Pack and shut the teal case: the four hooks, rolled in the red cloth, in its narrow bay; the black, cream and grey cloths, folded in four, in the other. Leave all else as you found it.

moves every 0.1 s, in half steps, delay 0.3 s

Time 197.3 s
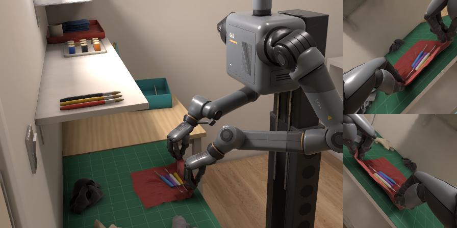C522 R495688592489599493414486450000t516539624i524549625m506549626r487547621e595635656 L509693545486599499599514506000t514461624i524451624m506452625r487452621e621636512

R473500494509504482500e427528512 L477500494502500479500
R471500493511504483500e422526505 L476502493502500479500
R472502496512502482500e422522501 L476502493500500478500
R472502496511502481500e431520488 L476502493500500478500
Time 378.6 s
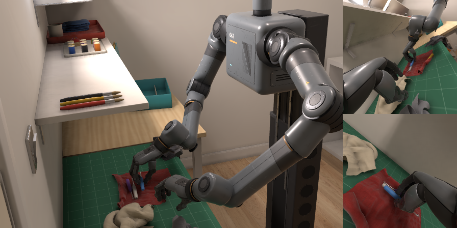C522 R461693556479598494406478475010t517534623i525561624m506559625r487555621e522641652 L491680502469590531564544437041t517481624i526425625m506425625r485425621e588594465

R497504498t501508498i500496500
Rt500506499i500497500m500497499
Rt500502500i500499500m500499500
Rt500500499i500500499m500501500r500501500
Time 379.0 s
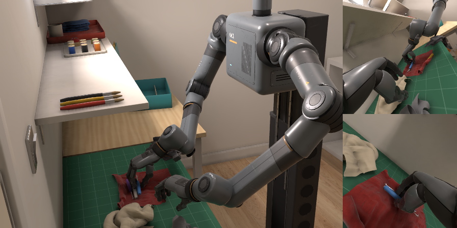C522 R458696554476597493407475474010t517534623i525561624m506559625r487555621e521641649 L491680502469590531564544437041t517481624i526425625m506425625r485425621e588594465

Rt500499499i500501499r500502500
hold
Ri500501500r500501500
Rt500498500i500503500m500503500r500503500
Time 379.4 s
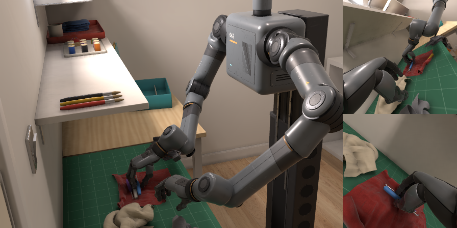C522 R458696554476597493407475474012t517532624i525561624m506560625r487555621e521641649 L491680502469590531564544437041t517481624i526425625m506425625r485425621e588594465

hold
Rt500497500i500503500m500505500r500504500
Rt500496501i500503501m500505500r499509500
hold
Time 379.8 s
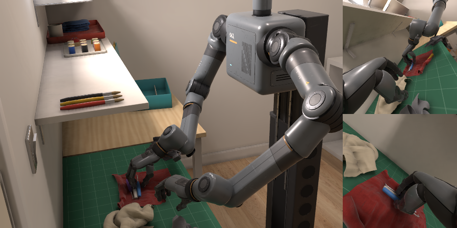C522 R458696554476597493407475474015t517531623i525563624m506562625r486558621e521641649 L491680502469590531564544437041t517481624i526425625m506425625r485425621e588594465

Rt500498500
Rt500499500i500501500
hold
Rt500499500i500501500m500501500r500501500
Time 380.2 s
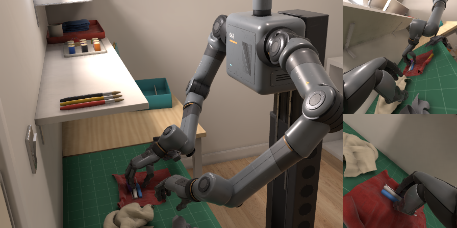C522 R458696554476597493407475474024t517527624i525567625m506567625r486566621e521641649 L491680502469590531564544437041t517481624i526425625m506425625r485425621e588594465

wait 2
R502492501501500498500
R505484503502500497500
R506480506502500494500
R506478506502500494500
R504486505501500496500
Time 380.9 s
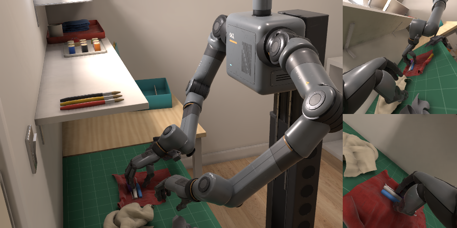C522 R459695554476597493407475474026t516526624i525568625m506568625r486568621e521641649 L491680502469590531564544437041t517481624i526425625m506425625r485425621e588594465

R502496501
R500500500
hold
R502500501500502500500
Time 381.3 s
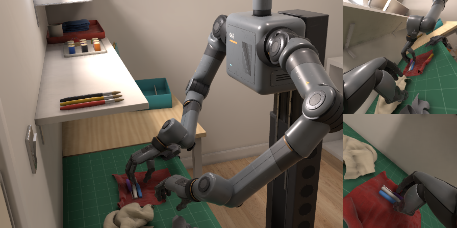C522 R460691555480598494406479474026t516526624i525568625m506568625r486568621e521640651 L491680502469590531564544437041t517481624i526425625m506425625r485425621e588594465

R509498504501506498500e500500500
R518498509501510496500
R524498514500516493500
R529498517501518491500
R534498518501520491500
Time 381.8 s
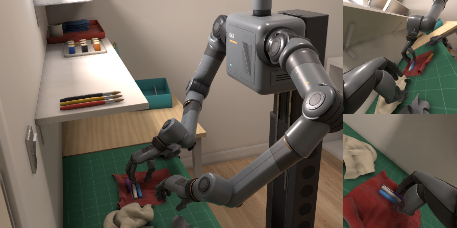C522 R461691556480598495405480476026t516526624i525568625m506568625r486568621e521640651 L491680502469590531564544437041t517481624i526425625m506425625r485425621e588594465

R535498519501522491500
R537498520501522491500
R536498522501522491500
R537498520502522489500e522508496
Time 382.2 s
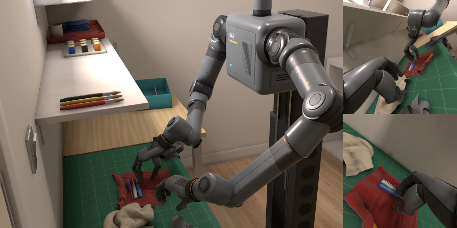C522 R467691559486599497402486489026t516526624i525568625m506568625r486568621e526643650 L491680502469590531564544437041t517481624i526425625m506425625r485425621e588594465

R535500519502522489500
R532500517501518491500
R530498516500516493500
R524498514501512496500
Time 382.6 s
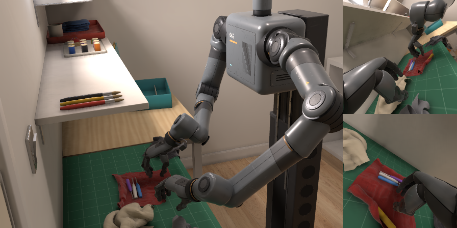C522 R475691564493600499400493506026t516526624i525568625m506568625r486568621e532645650 L491680502469590531564544437041t517481624i526425625m506425625r485425621e588594465

R519500511501508496500
R514506507501506498500
R511512505500504500500
R509518504500502500500
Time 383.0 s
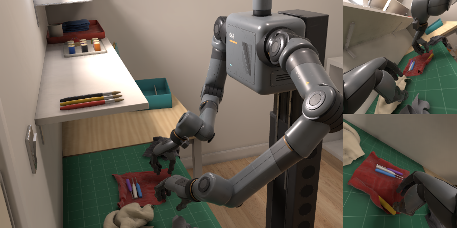C522 R482690568499600500402499518026t516526624i525568625m506568625r486568621e537646649 L491680502469590531564544437041t517481624i526425625m506425625r485425621e588594465

R507520504500502500500
R503520502
R503516499
R501516498502500501500
